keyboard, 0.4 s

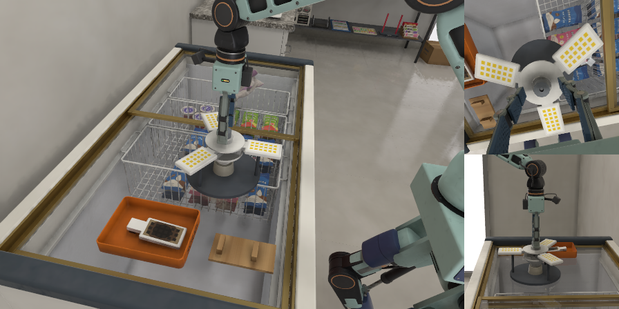R 11 451 678, -1 100 0, 18 0 98, 70. Base. Camera 605, 4 62 78, 100 -6 0

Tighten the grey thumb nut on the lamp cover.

> d2 r30 s1 q1
